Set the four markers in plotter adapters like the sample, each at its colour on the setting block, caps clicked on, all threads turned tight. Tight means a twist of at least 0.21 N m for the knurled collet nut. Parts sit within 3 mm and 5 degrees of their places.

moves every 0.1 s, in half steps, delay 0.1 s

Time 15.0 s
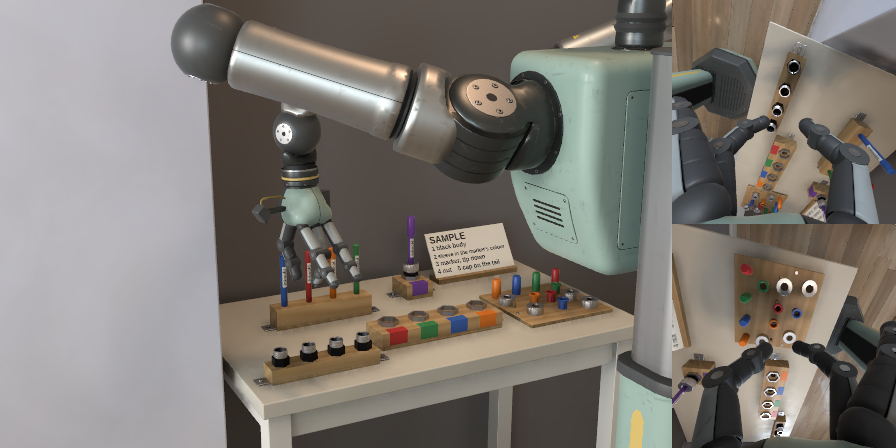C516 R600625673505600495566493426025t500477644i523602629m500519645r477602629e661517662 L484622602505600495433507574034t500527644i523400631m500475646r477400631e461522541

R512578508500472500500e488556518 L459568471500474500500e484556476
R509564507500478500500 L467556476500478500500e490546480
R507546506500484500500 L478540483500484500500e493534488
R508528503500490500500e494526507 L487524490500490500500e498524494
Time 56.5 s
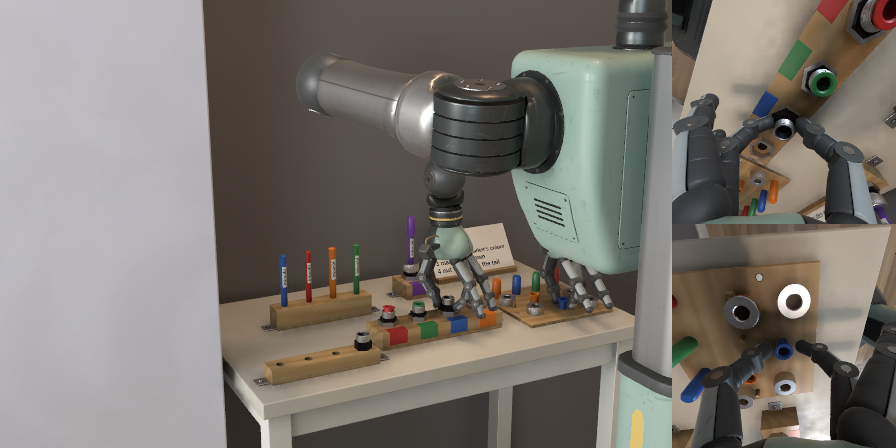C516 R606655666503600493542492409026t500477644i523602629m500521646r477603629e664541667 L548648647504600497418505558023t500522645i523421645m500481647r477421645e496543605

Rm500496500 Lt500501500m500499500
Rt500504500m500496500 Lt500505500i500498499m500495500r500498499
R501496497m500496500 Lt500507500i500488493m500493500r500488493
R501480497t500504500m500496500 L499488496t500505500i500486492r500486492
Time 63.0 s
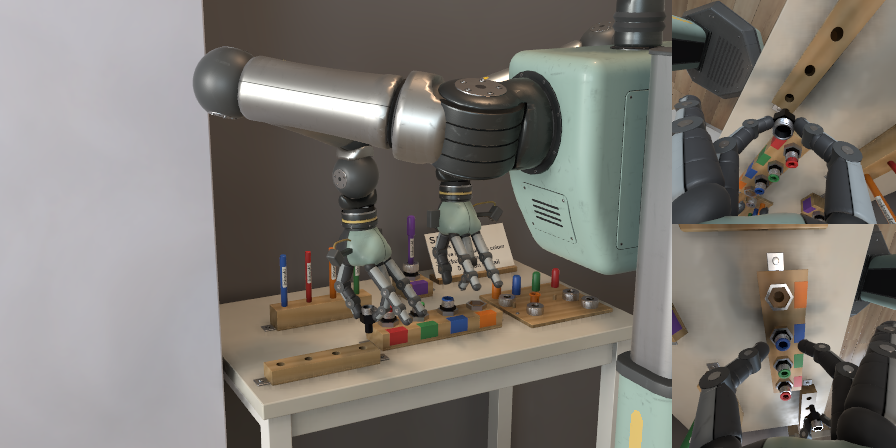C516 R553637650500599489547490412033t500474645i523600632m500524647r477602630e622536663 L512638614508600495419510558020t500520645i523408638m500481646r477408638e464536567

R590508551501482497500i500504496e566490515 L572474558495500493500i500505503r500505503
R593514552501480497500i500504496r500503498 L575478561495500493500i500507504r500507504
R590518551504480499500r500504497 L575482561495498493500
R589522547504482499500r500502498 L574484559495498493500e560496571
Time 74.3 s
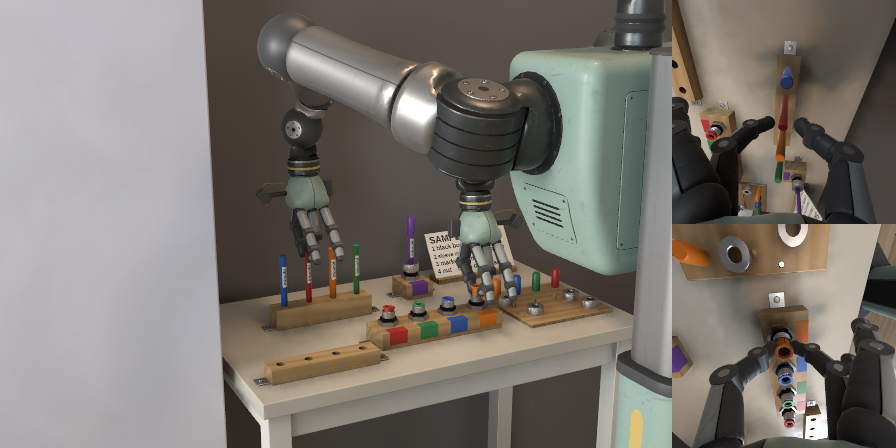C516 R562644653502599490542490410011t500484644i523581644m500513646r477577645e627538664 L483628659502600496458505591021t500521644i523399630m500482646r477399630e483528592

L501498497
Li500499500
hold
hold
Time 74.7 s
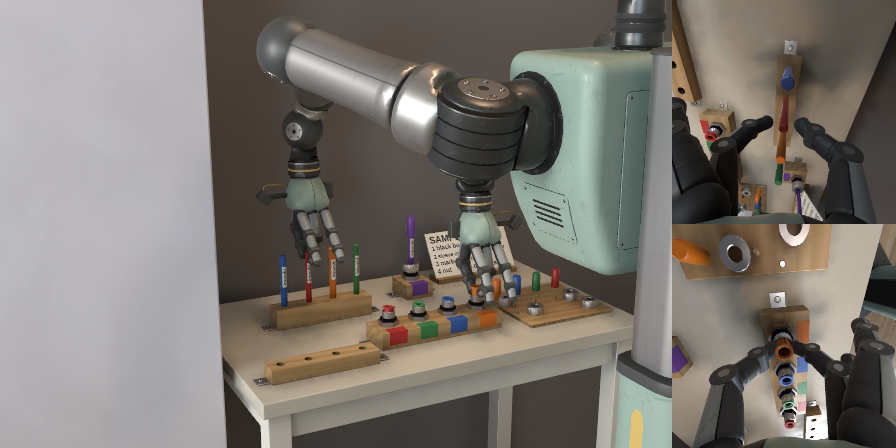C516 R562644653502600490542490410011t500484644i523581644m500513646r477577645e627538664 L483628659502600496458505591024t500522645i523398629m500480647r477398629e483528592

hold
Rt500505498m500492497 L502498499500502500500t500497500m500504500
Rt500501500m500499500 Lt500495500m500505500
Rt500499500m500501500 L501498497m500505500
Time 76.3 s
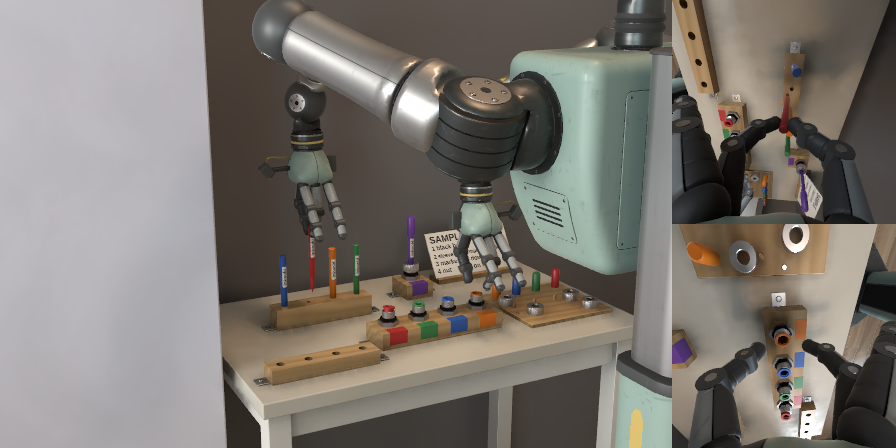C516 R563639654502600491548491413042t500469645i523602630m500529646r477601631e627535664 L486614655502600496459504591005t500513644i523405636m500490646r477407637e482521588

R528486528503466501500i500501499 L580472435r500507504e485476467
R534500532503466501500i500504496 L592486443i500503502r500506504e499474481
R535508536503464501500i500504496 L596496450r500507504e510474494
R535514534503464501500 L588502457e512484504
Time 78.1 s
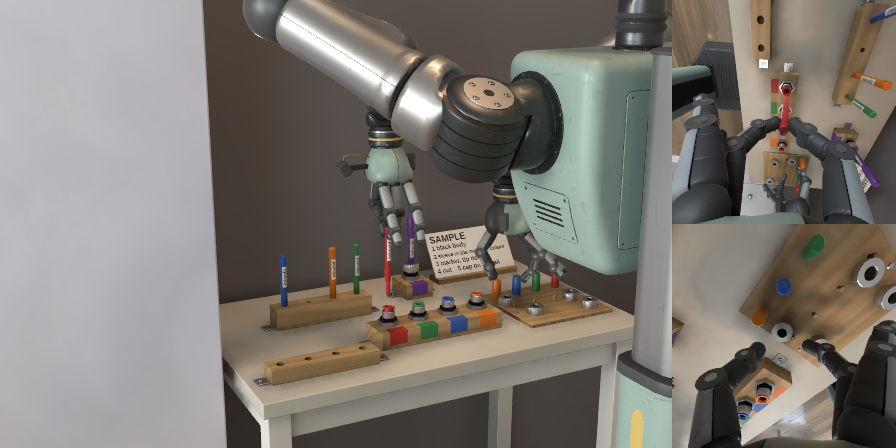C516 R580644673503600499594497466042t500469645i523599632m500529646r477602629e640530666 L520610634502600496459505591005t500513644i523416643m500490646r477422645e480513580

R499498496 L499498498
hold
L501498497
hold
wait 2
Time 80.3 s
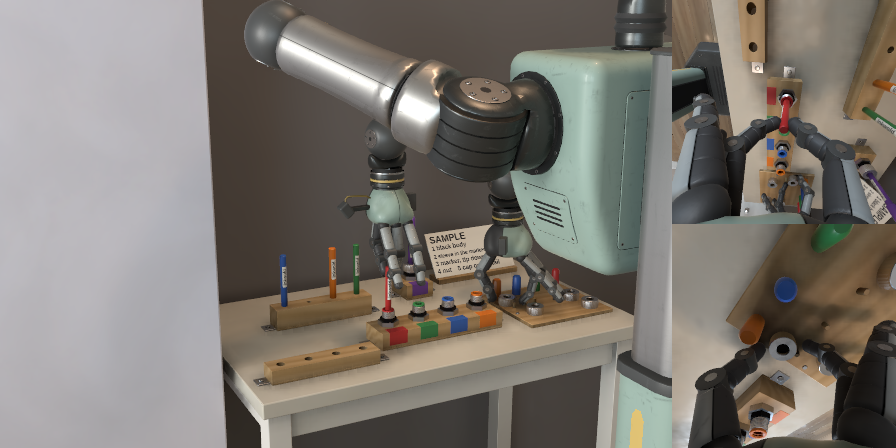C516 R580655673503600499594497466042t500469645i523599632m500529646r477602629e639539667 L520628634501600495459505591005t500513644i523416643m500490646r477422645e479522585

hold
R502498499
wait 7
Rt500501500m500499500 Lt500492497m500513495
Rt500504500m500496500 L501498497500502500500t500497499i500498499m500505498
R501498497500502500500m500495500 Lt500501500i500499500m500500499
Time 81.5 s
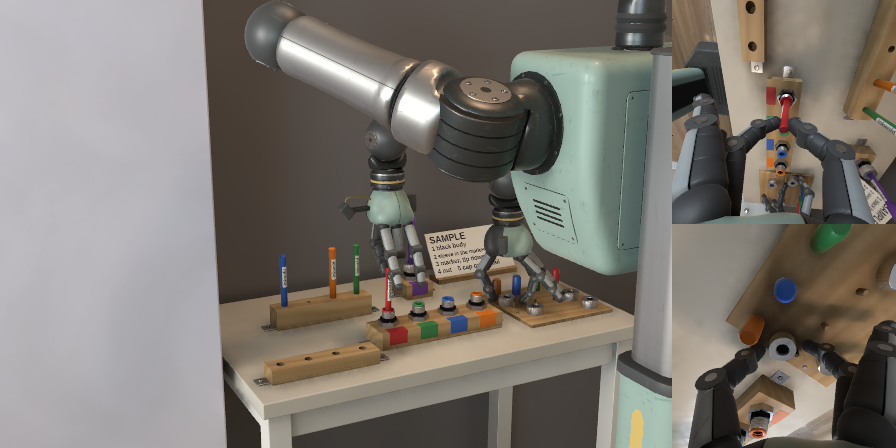C516 R580655673503600499594497466042t500469645i523599632m500529646r477602629e639539667 L520628634501600495459505591006t500513644i523416643m500489647r477422645e479523585

Rt500505500 Lm500499500
Rt500504500m500495500 Lt500501500
Rt500504500m500496500 Lt500501500i500501500m500499500
Rt500504500m500496500 Lt500503500i500497498m500497500r500495498
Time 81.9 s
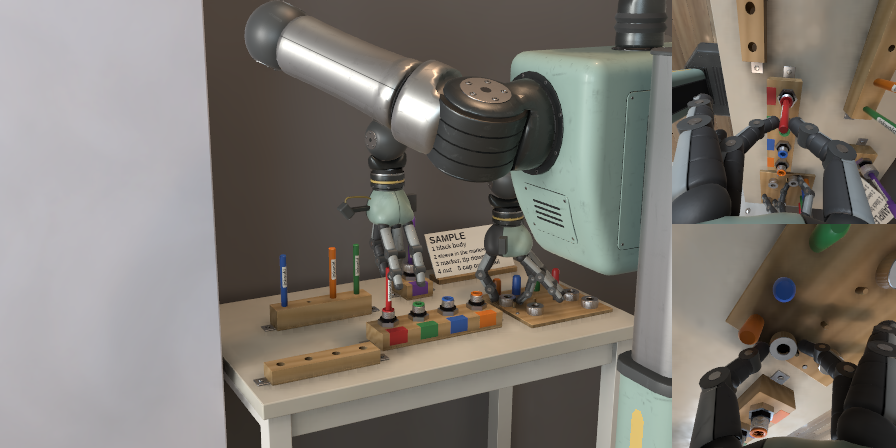C516 R580655673503600499594497465031t500474645i523599632m500523646r477602629e639539667 L520628634501600495460505591009t500515645i523415643m500488647r477422645e479523585

Rt500501500m500500501 L502496499t500507500i500492495m500492500r500490495
R499488498t500503499m500494498r500499501 L501484497t500507500i500487492r500484491
R499476496t500507498i500499500m500488496r500495505 L497470499500498500500t500505500i500490493r500485491
R487456490500504500500t500510497i500496503m500483494r500494505 L479454508i500491492r500487491e502474489
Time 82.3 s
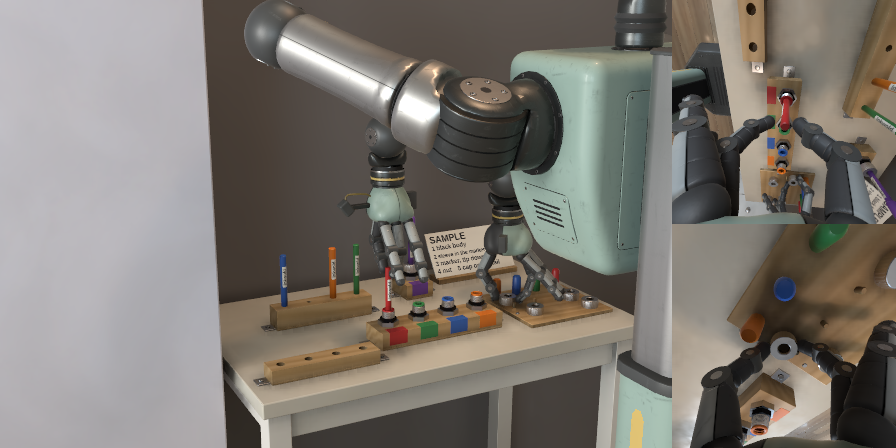C516 R580653672502600499594497465028t500476645i523598633m500521646r477601630e639538667 L520625634501600495459505591023t500521645i523406636m500480647r477408637e479521584

R470440479500508500500i500494504r500494505 L459446520i500493494r500491493e501472485
R451436468500510500500t500511497i500496503r500494505 L436460529i500494494e499482487
R439440459500512500500i500498502m500485495r500494505 L418476538i500493494r500496496e500492494
R431444456502512499500r500493505 L413488542i500496496e501500504
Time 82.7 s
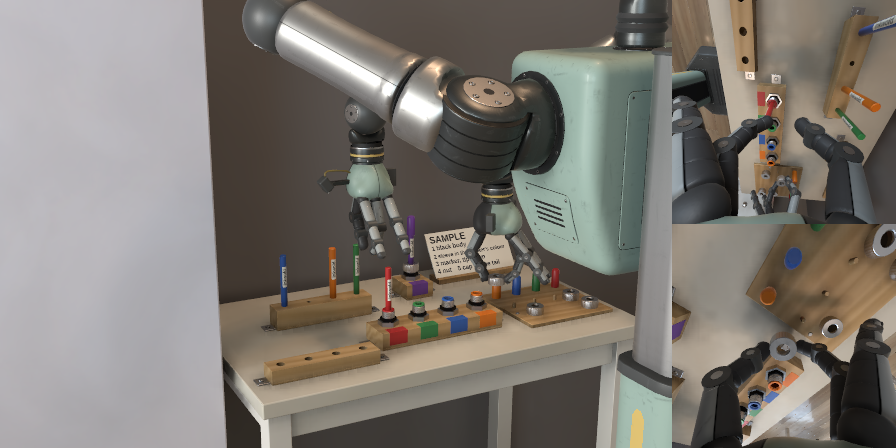C516 R572642667502600499591497459027t500476645i523589640m500520646r477595635e636533666 L509617640501600495459505591024t500522645i523402633m500480647r477400631e479517581

R428446453500512500500i500500499 L413494542i500496496r500498498e504506511
R427448451500512500500 L413498542r500496496e508510516
R429450450500514500500i500497502r500497502 L417498541502498499500r500496496e512512521
R429452450500514500500i500493504r500496502 L429500534
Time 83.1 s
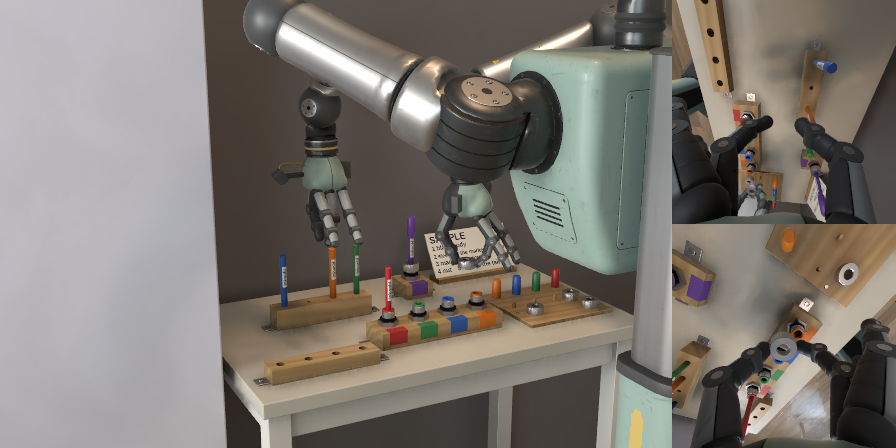C516 R556630657503600499587497451026t500476645i523589640m500520646r477589640e624528661 L489616649502600495459506591024t500522645i523398629m500480647r477400632e480517583

R427452449500512500500 L442500527
R427454451500512500500i500496502e431468454 L460500520
R427454451501512502500i500497501r500497502e433466449 L475498514
R427454449501512502500i500497501r500496502e435478448 L489498504
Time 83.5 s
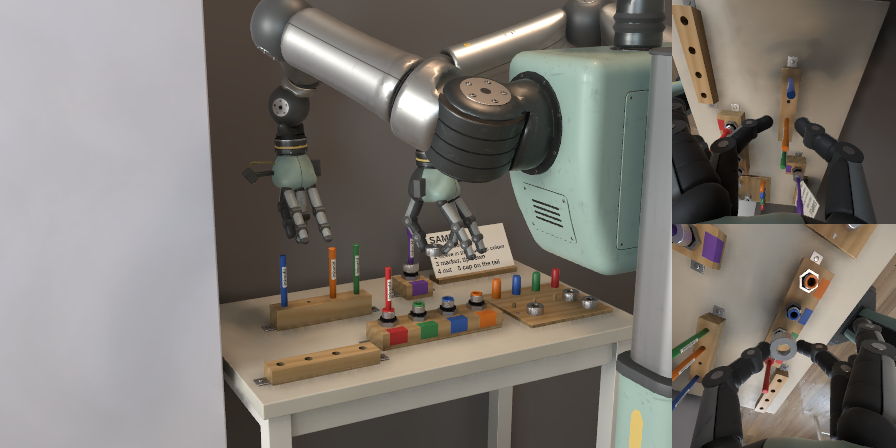C516 R539620647503600499581497442026t500476645i523582643m500520646r477585642e609523653 L477617655503600495458505591024t500522645i523397629m500480647r477401632e482520587

R431456450500512500500
R438460456500510500500i500497501r500499501
R450468466501508502500r500498501e454480449
R465478475499506503500e467482459
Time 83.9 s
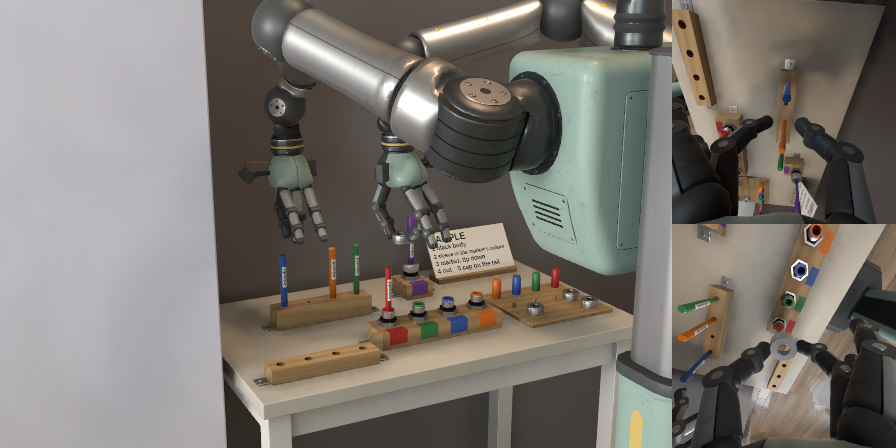C516 R524611636503600499576497436026t500476645i523579645m500520646r477582644e596519642 L476617655502600496458505591024t500522645i523397629m500480647r477401632e482520587

R479484485501504502500r500501499
R491492493r500501499
Rr500499500
R504498499498500501500
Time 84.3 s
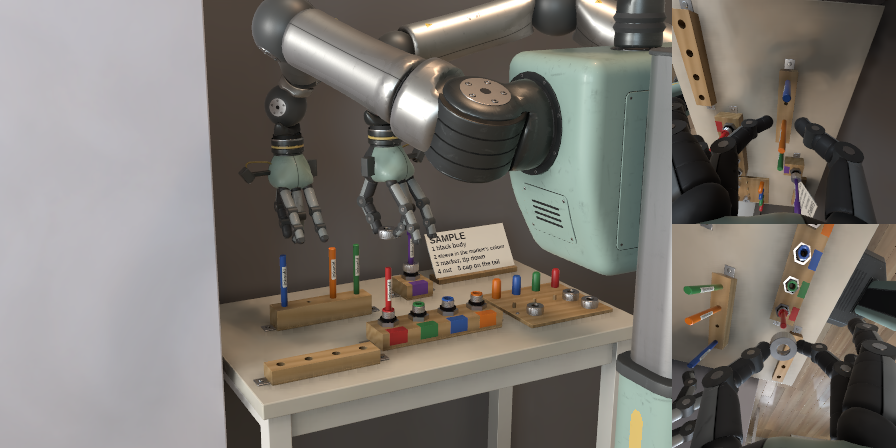C516 R520609634502600499575498434026t500476645i523578645m500520646r477581644e591516636 L476617655502600496458505591024t500522645i523397629m500480647r477401632e482520587

hold
Rr500498501
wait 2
R504500500 L504498500
hold
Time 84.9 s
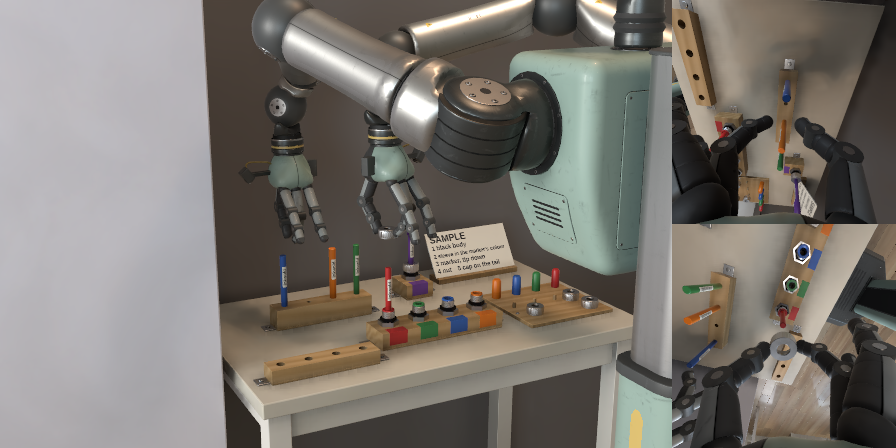C516 R520609634502600498575497434026t500476645i523578645m500520646r477578645e592516636 L476617656502600496458505591024t500522645i523397629m500480647r477401632e482520587

R504498500
hold
hold
hold
R504498499
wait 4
R504516499
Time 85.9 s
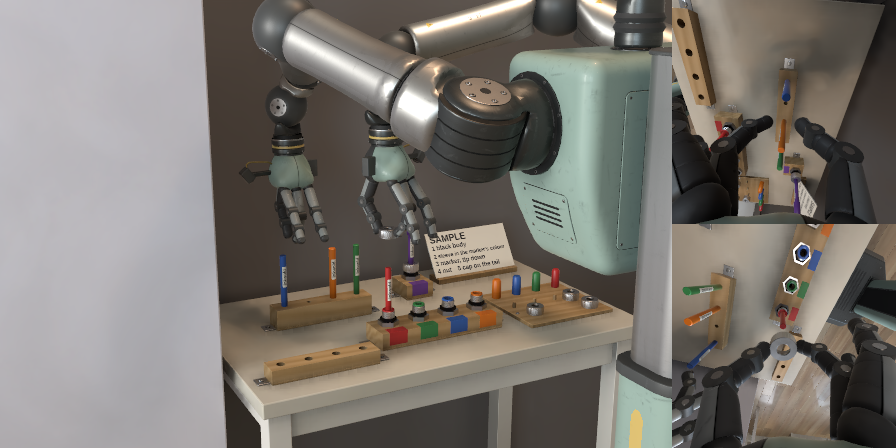C516 R520609634502600498575497434026t500476645i523578645m500520646r477578645e592516637 L477617656502600496458505591024t500522645i523397629m500480647r477401632e483520588

R504534499
R504550499499500498500
R504560499
R504554499
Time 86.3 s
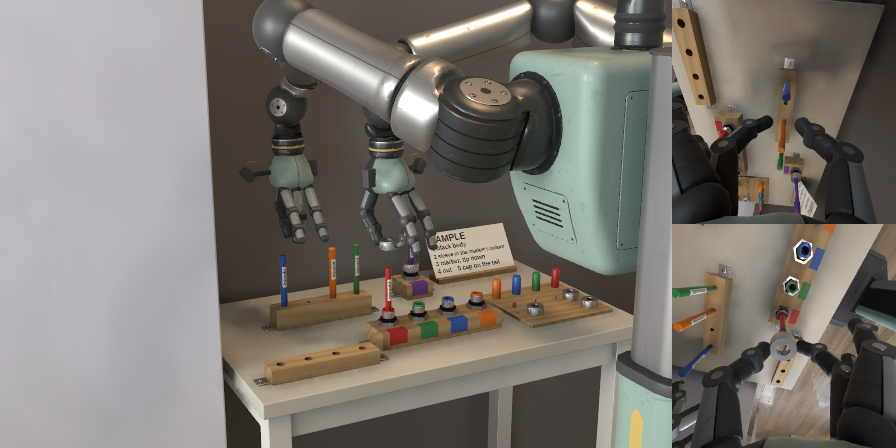C516 R520618634503600498575496434026t500476645i523578645m500520646r477578645e590522638 L477617656502600496458505591024t500522645i523397629m500480647r477401632e483520588

R504544499
R504546499
R503554497
R501558497
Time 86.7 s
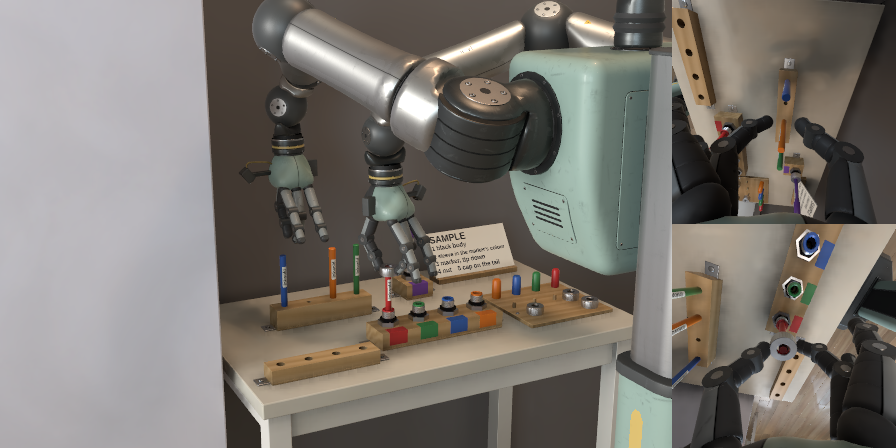C516 R520628634503600498575496434026t500476645i523578645m500520646r477578645e588527639 L477617656502600496458505591024t500522645i523397629m500480647r477401632e483520588

R499558498
R501546497
R504532499
R504522499
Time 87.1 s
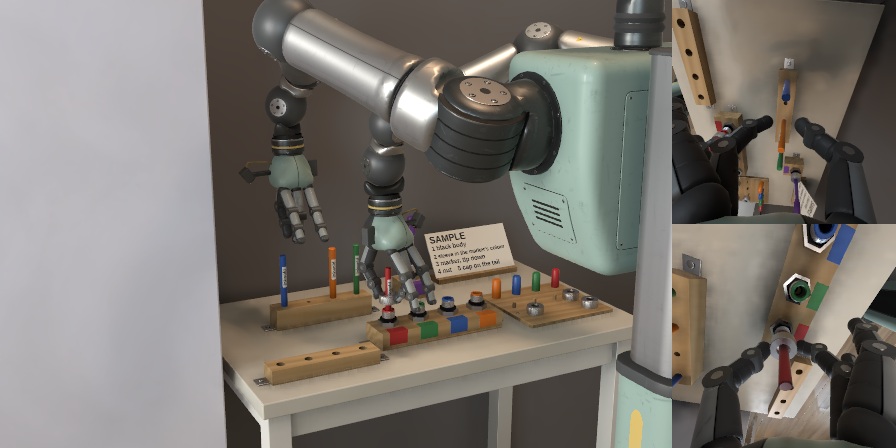C516 R520640634503600498575496434026t500476645i523578645m500520646r477578645e586535638 L476617656502600496458505591024t500522645i523397629m500480647r477401632e483520588

R504518499501508502500e500526504
R502508499501546502500e504538509
R504502499500586500500e507534512
R504500499500602500500
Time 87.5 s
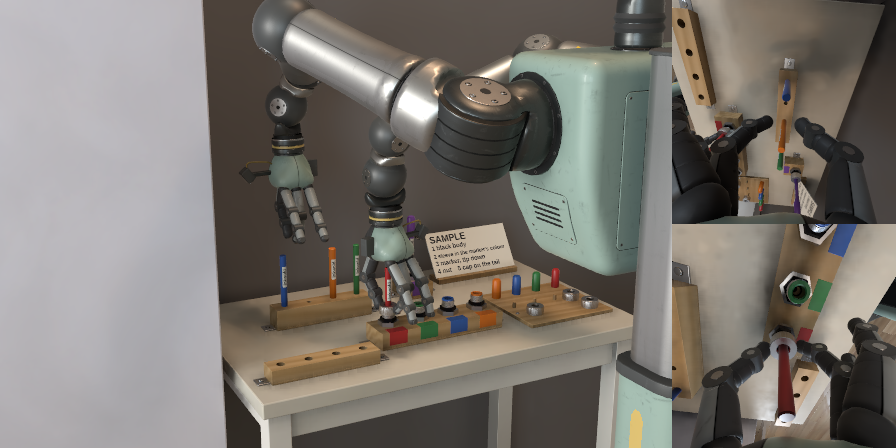C516 R520644634502600498564497423027t500476645i523578645m500521646r477578645e587541640 L477617656502600496458505591024t500522645i523397629m500480647r477401632e483520588

R504498499500598500500
R504498499500562500500
R503498497500522500500
hold
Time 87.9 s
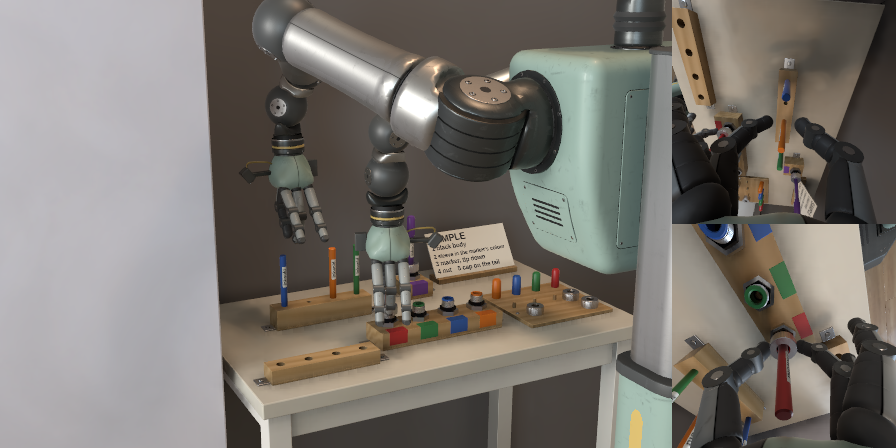C516 R520644634500600497504497400026t500476645i523578645m500520646r477578645e589546643 L477617656502600496458505591024t500522645i523397629m500480647r477401632e482520588

hold
R504498499500500500500t500508498m500489497
Rt500503499m500496499 L504498499500502500500
Rt500499500m500501500
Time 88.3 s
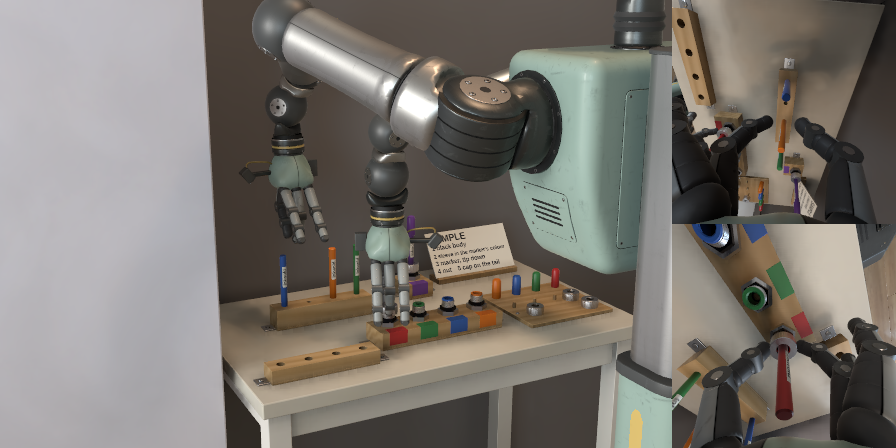C516 R520644634500600497502497400027t500476645i523578645m500521646r477578645e589546643 L477617656502600496458505591024t500522645i523397629m500480647r477401632e482520588

hold
Rt500499500
Rt500499500m500501500
R502488499t500497500m500503500
R506476500500498500500t500494500i500508496m500506500r500508496 L504496499
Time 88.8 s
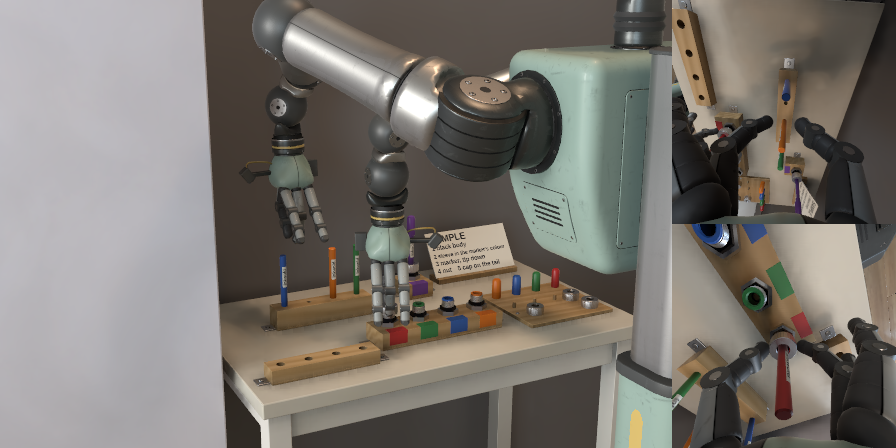C516 R520644634500600497502497400031t500474645i523578645m500523646r477578645e589546643 L477617656502600496459505591024t500522645i523397629m500480647r477401632e483520588

R529468508500486500500i500514492r500514492 L517496504
R554466518500474500500t500497500i500514492m500504500r500519488 L535498512
R573474527500468500500i500513492r500513491e559468546 L558498523501498502500
R585484531500464500500i500510493r500511492e567468547 L574498531
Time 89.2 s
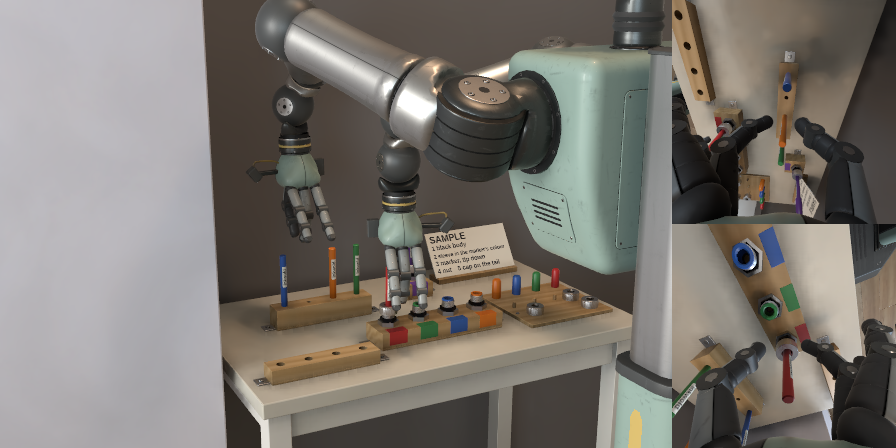C516 R527638636501600497516497401041t500469645i523591638m500528647r477593637e594542647 L481617658502600496459505591024t500522645i523397629m500480647r477401632e484520589

R590492532500464500500i500508494r500507494 L584498534
R587498531500464500500i500507495r500505496 L581498533
R587502531500462500500 L571498528
R587502531500464500500r500502499 L556498523
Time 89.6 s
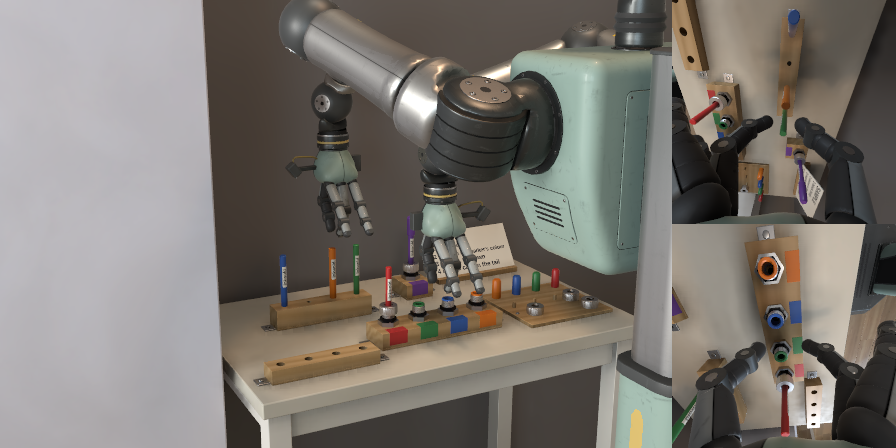C516 R546637643501600498542498410042t500469645i523601630m500529647r477601630e610536657 L498617666502600496458505591024t500522645i523397629m500480647r477401632e491521596

R587504531499464498500 L543498516
R587506531499464498500 L529500508
R584508529500464500500e571484517 L514500503
R587510531500464500500
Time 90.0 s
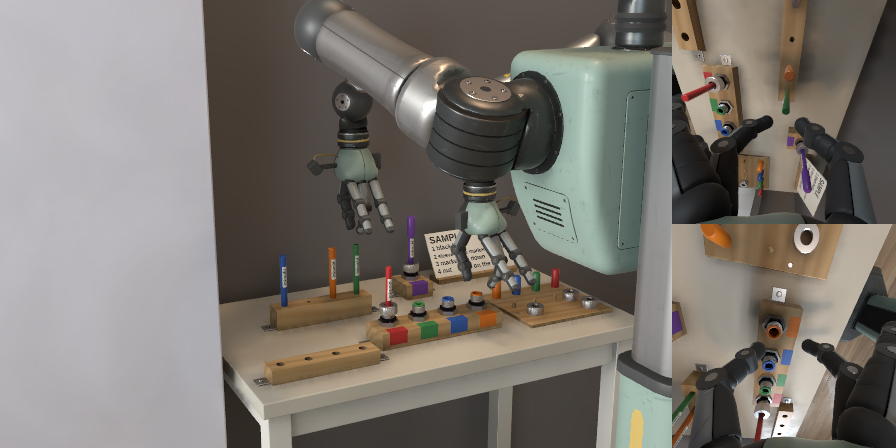C516 R565638650502600498566497425042t500469645i523602629m500529647r477603629e627533664 L506617669502600496458505591024t500522645i523397629m500480647r477401632e496522601

R584510529500464500500
R584512529499464498500
R574514525499468498500
R562516521502472499500
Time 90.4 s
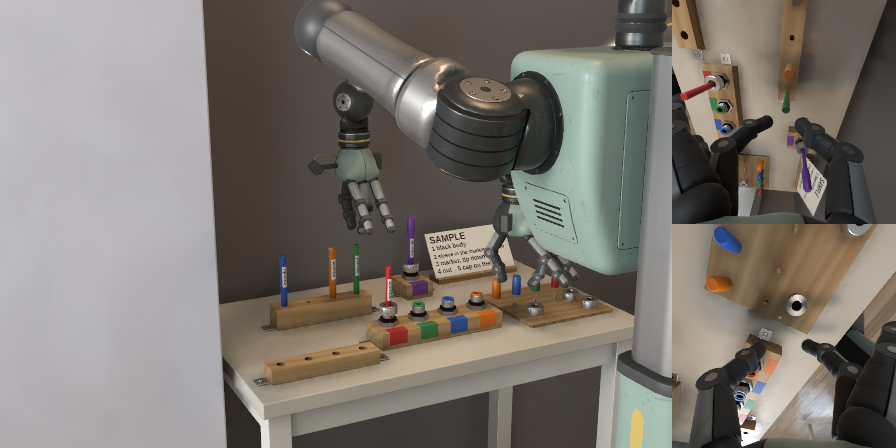C516 R584641657502600498584497445042t500469645i523602629m500529647r477603629e643531666 L506617669502600496458505591024t500522645i523397629m500480647r477401632e497522601

R542514514502480499500
R526512507500488500500
R511506502500494500500
hold
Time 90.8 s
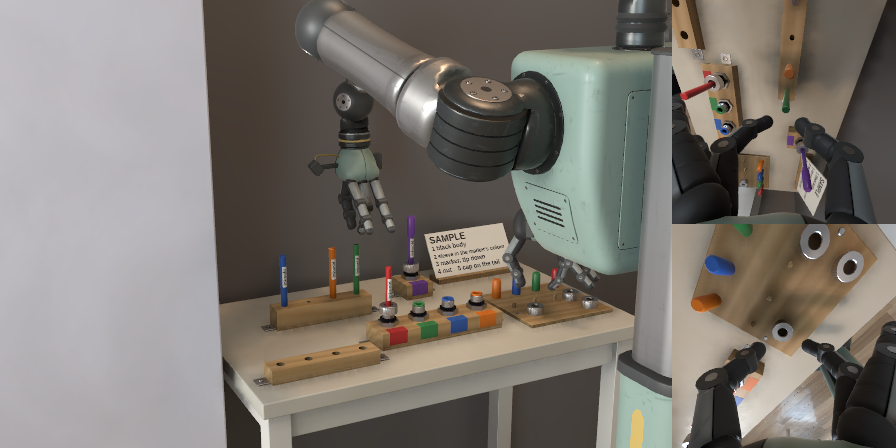C516 R592644660502600499590498457042t500469645i523602629m500529647r477603629e652532667 L506617669502600496458504591024t500522645i523397629m500480647r477401632e497522601

hold
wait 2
R499498496 L499498496
R497498497
hold
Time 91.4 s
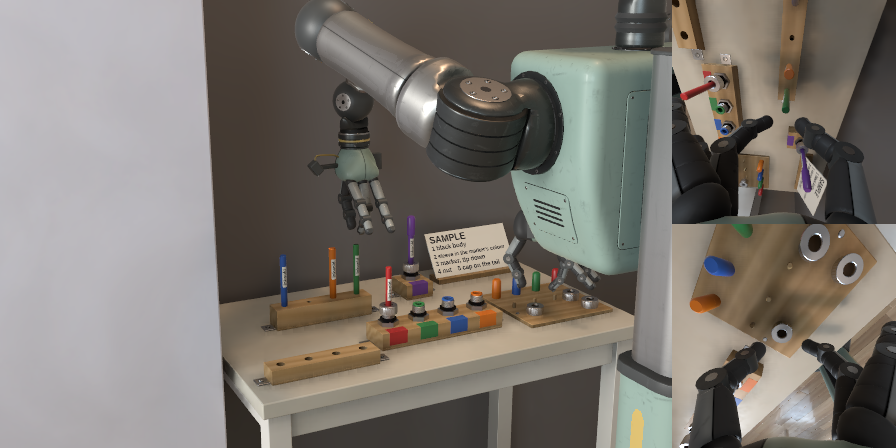C516 R592644660502600499590498457042t500469645i523602629m500529647r477603629e652532667 L506617669502600496458505591024t500522645i523397629m500480647r477401632e497522601

hold
hold
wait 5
R501514497 L499512498
R501528497 L499528498
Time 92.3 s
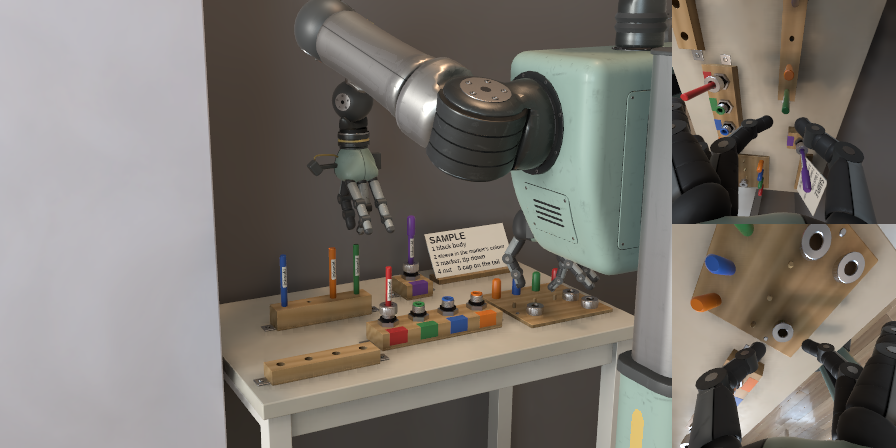C516 R591644660502600499590498457042t500469645i523602629m500529647r477603629e652532667 L506617669502600496458504591024t500522645i523397629m500480647r477401632e496522601

R501540497e484522504 L499538498
R499542498 L499540498
R499534498 L499534498
R501522497e501528504 L501522497
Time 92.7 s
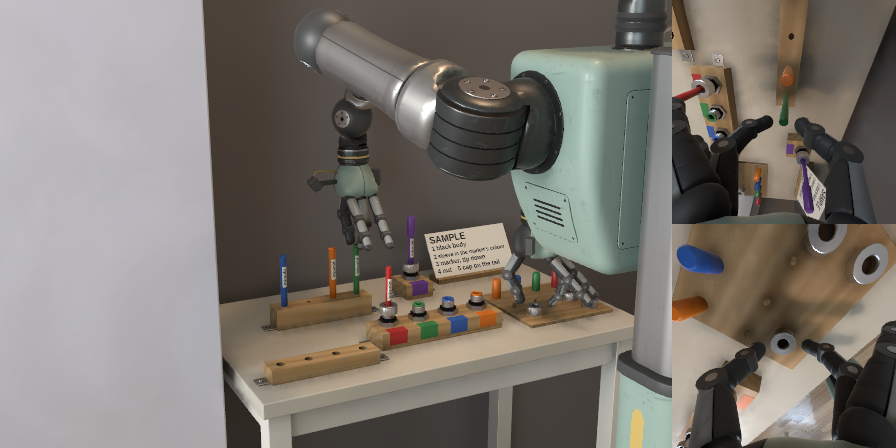C516 R591653660502600499590497457042t500469645i523602629m500529647r477603629e649536668 L506625669502600496458505591024t500522645i523397629m500480647r477401632e496526602

R501510497 L500510496
hold
L501498497
hold
hold
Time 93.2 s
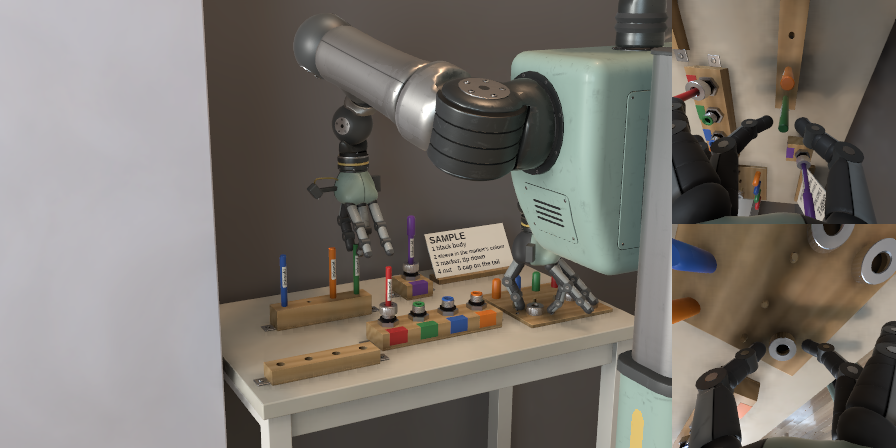C516 R591655660502600499590498457042t500469645i523602629m500529647r477603629e649540668 L506628669502600496458504591024t500522645i523397629m500480647r477401632e496528602

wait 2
L501498497500502500500t500497500m500504500r500497497
L499498498t500495500m500506500
hold
Lt500495500m500506500
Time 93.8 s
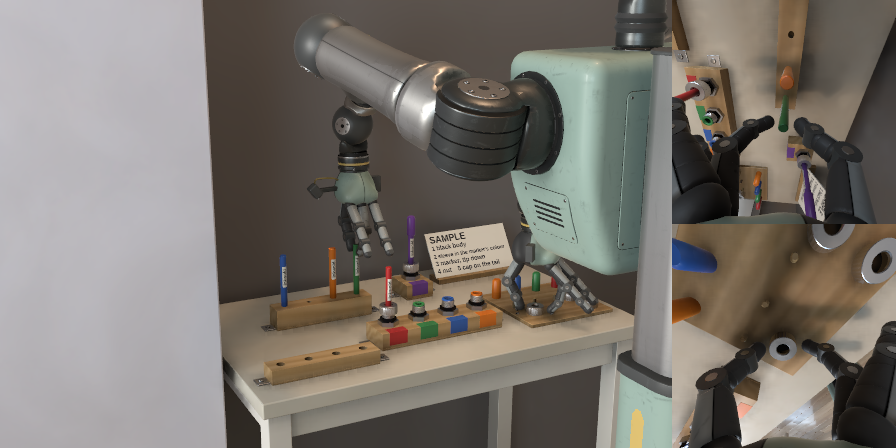C516 R591655660502600499590498457042t500469645i523602629m500529647r477603629e649540668 L506628669502600496459505591020t500520645i523397629m500482647r477401633e496528603

Lt500495500m500506500r500496496
Lt500495500m500506500
Lt500495500m500506499
L501496497t500498499i500501501m500505498
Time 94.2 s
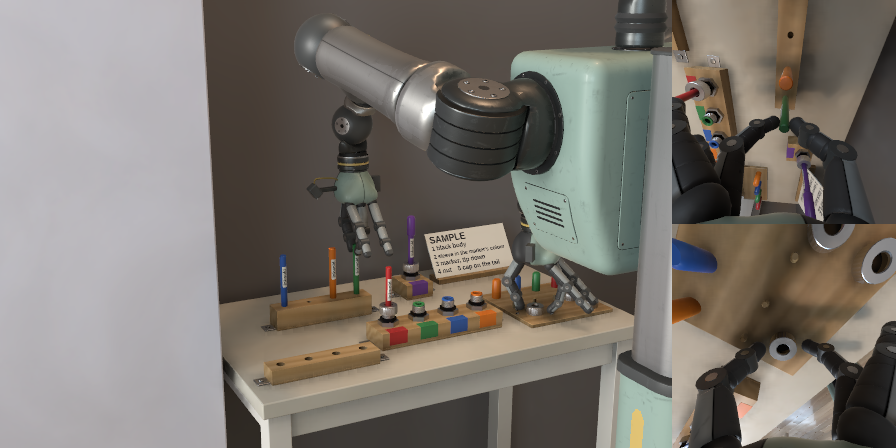C516 R591655660502600499590498457042t500469645i523602629m500529647r477603629e649540668 L506628669502600496459505591009t500515645i523397629m500488647r477402633e496528603

L501482497t500494497i500503503m500511495r500498498
L501464497t500491496i500506505m500517492r500502501
L500448496t500490495i500506505r500504503
L503440492t500489495i500506505m500517492r500505503
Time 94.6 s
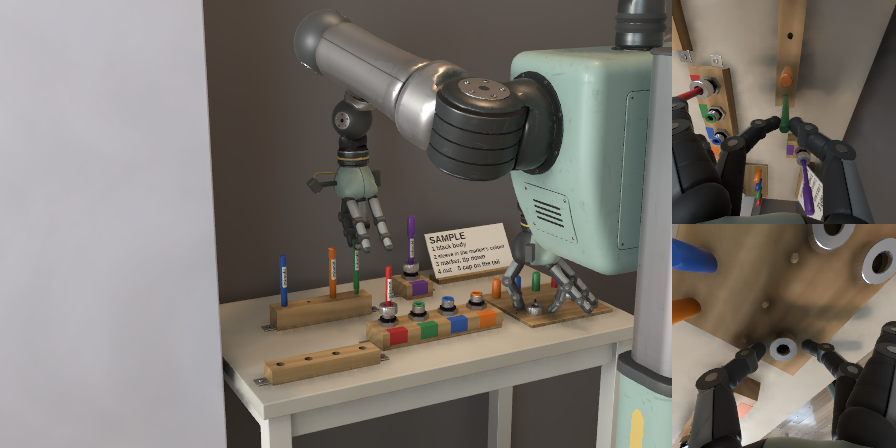C516 R591655660502600499590498457042t500469645i523602629m500529647r477603629e649540668 L506624670502600496459504591007t500514645i523400631m500490647r477404635e496526602

L516442470i500506505r500503502e492462479
L534452444t500490496i500507505r500501501e478458466
L550462429i500507504
L561472425i500507504r500498499
